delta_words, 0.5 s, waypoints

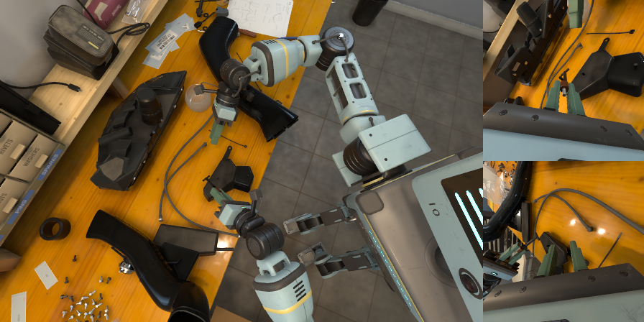R -68 721 307, -32 71 -63, -19 60 78, 26. L -51 713 128, -60 48 64, 66 75 5, 14. Camera 1770, 3 95 30, 100 -3 0

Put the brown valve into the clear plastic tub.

R right 2 up 17 near 29 tipnear 16 cw 12 tipright 27 L right 0 close 14
